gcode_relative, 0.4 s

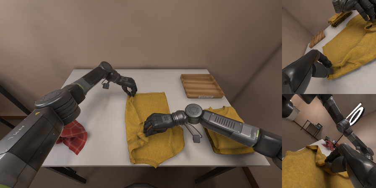R 363 -30 824, -8 59 -81, -12 80 59, 0, tips 14 38 125, 21 49 125, 4 47 125, -12 47 122, -28 49 109. L 625 57 811, 0 -17 -98, -4 98 -17, 0, tips 15 -39 125, 21 -54 126, 6 -52 127, -13 -47 122, -28 -49 109. Base. Head 0 42. Camera 111 -1 1349, 69 0 -72, 0 -100 0

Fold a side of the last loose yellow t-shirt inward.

T1 G91 G1 X-1.2 Y7.6 Z10.7 A-1.7 B0.1 C-0.5 S0.0
